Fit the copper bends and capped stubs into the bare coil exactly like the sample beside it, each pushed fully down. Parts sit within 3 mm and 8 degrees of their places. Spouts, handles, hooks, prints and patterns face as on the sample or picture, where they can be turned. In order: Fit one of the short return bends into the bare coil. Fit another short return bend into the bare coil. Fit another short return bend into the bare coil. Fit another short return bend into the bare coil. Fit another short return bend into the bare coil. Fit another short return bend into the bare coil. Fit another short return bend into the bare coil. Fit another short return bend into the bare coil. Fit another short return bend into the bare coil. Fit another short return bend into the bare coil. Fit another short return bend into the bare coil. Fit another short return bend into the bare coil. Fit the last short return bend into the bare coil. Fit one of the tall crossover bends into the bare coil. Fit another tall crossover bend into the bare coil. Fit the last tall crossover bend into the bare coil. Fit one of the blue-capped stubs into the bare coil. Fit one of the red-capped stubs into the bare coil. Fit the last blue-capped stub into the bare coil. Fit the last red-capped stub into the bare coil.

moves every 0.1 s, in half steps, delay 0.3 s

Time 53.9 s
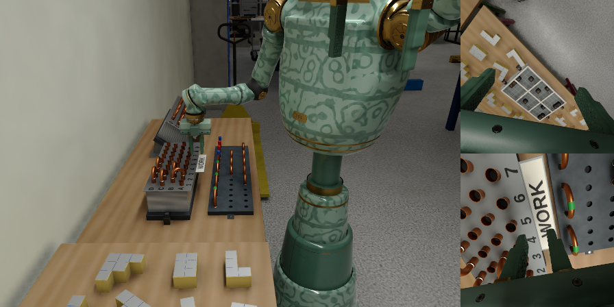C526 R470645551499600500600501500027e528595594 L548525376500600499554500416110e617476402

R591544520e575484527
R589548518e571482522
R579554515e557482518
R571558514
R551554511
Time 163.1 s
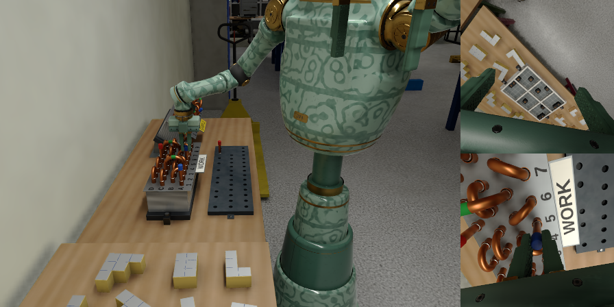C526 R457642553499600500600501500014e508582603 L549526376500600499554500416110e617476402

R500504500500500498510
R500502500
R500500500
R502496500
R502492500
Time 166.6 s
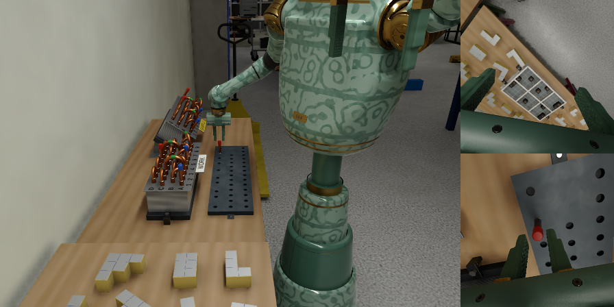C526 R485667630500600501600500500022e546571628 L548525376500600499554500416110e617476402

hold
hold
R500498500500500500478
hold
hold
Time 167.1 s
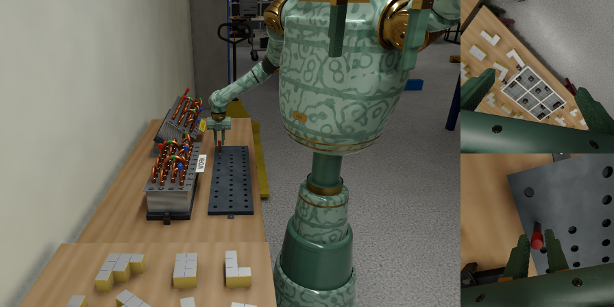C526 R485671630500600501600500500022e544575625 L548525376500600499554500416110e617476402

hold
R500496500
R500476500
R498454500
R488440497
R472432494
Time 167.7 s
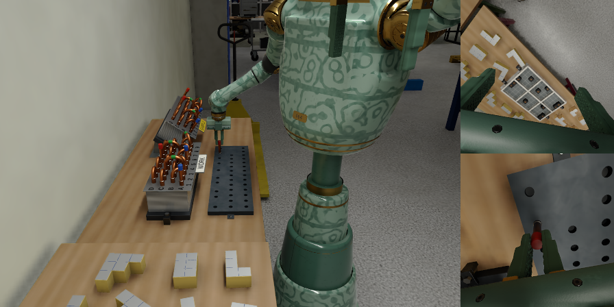C526 R485670629500600501600500500014e545575625 L548525376500600499554500416110e617476402

R455430487
R443430482
R433436476
R426446471e440486502
R422454465e432492496
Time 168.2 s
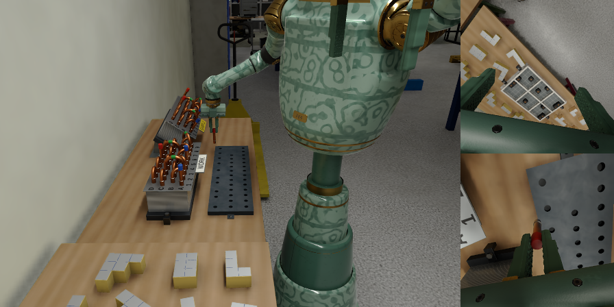C526 R478653628500600501600500500014e544566631 L548525376500600499554499416110e617476402

R422460461e429492490
R420466457498500500500
R421472451
R423480445
R425486441
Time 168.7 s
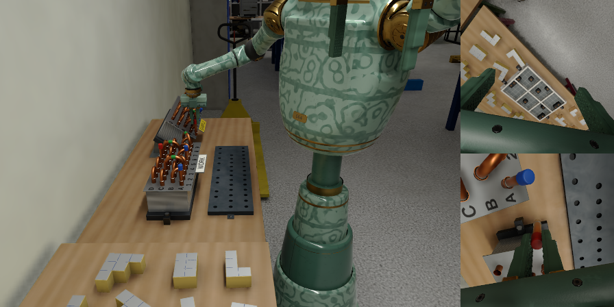C526 R457640618501600501600499500014e526562632 L548525376500600499554499416110e617476402

R433492442
R439496444
R453502453
R468504464
R485502481
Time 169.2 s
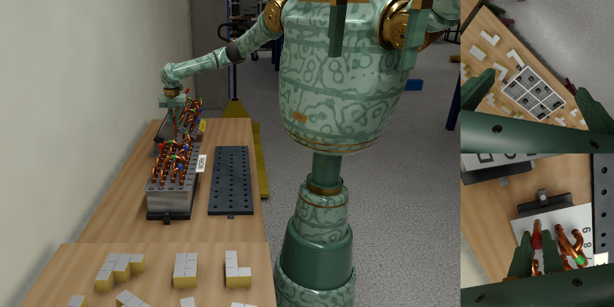C526 R437636603501600501600499500014e506563622 L548525376500600499554499416110e617476402

R496500494
hold
hold
R500506500500500502500
R500514500
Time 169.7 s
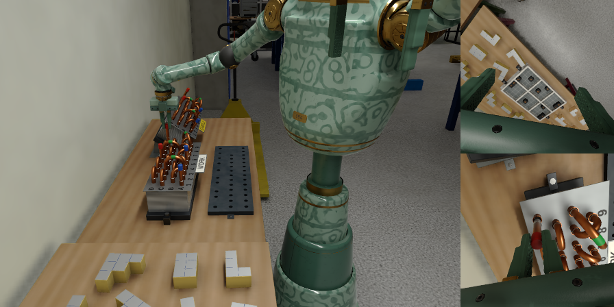C526 R431637597500600500600500500014e500566614 L548525376500600499554499416110e617476402

R502516500
R502516502
R500518502
R502522500
R504532502
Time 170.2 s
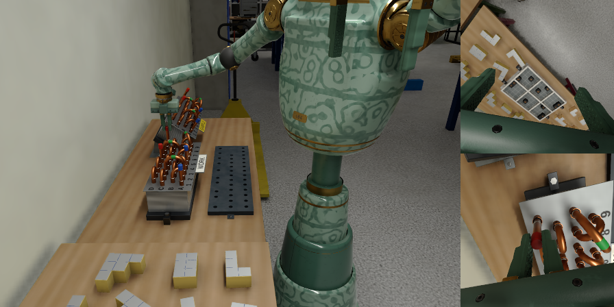C526 R431640597500600500600500500014e500567613 L548525376500600499554500416110e617476402

R504538502
R504534502
hold
hold
R502516502
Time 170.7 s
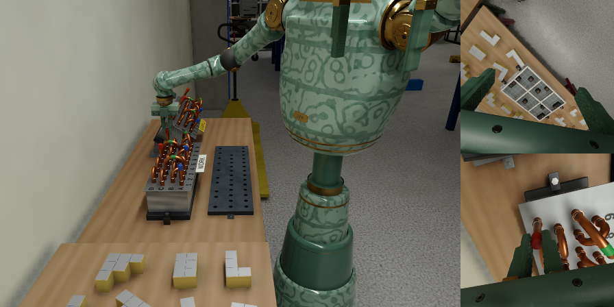C526 R431642597499600500600501500014e500569611 L549526376500600499554500416110e617476402

R500506502500500498510
R500504502
hold
R502496498
R502492498
R500474500e504494508
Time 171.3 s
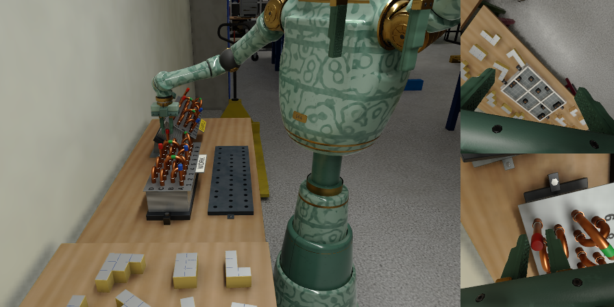C526 R431643597500600500600500500024e500569612 L548526376500600499554499416110e617476402

R500452500500500500512e505482520
R510434503500500500500e508468535
R522422503500500500527e515458547
R540424500
R558432500
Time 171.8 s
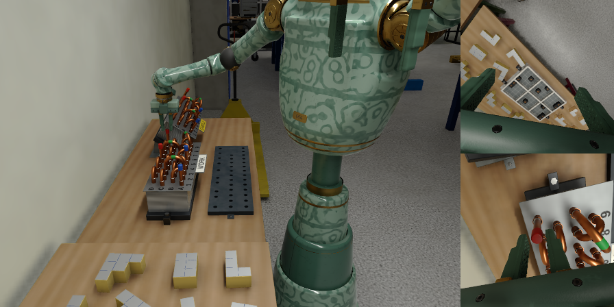C526 R432637597499600500600501500033e500567614 L548525376500600499554500416110e617476402

R568444498
R570460496
R558476500
R540486500
R520494499
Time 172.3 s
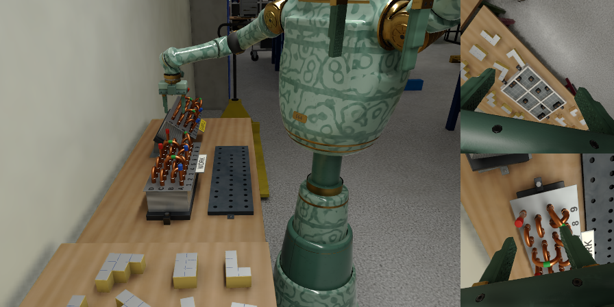C526 R443619597499600501600501500060e508553629 L548525376500600499554500416110e617476402

hold
hold
hold
hold
hold
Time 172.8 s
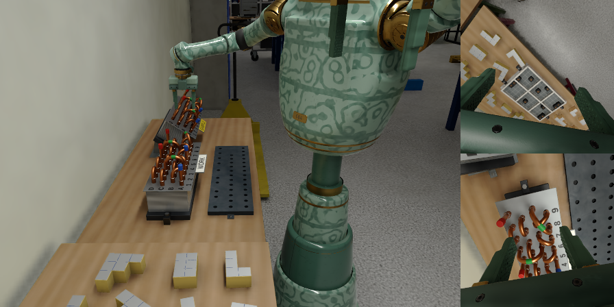C526 R453615597499600501600501500060e515552633 L548525376500600499554500416110e617476402

hold
hold
hold
hold
hold
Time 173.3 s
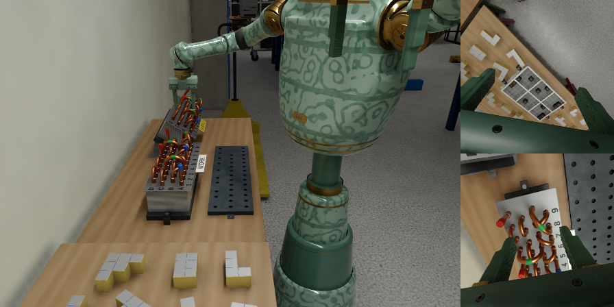C526 R453615597500600501600500500060e515551633 L548525376500600499554500416110e617476402

hold
hold
hold
hold
hold
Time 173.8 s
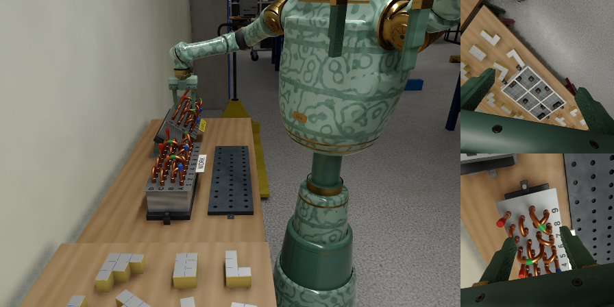C526 R452615597500600501600500500060e515551633 L548525376500600499554500416110e617476402

done
